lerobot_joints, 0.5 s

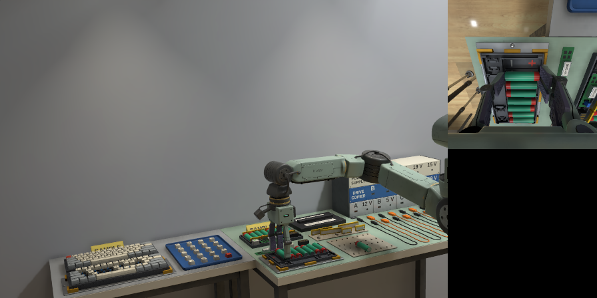R joints 14 102 -85 96 -78 94 8, 652 300 840, 0 0 -100, 97 -25 0, 64. Torso joints 561. Camera -548 1328 1453, 81 -56 -18, -58 -82 -6
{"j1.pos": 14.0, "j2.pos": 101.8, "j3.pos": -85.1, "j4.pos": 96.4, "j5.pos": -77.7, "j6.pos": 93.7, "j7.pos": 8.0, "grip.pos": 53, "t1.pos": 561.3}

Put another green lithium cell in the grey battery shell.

{"j1.pos": 14.1, "j2.pos": 101.5, "j3.pos": -85.4, "j4.pos": 96.9, "j5.pos": -78.1, "j6.pos": 93.1, "j7.pos": 8.4, "grip.pos": 50, "t1.pos": 561.3}
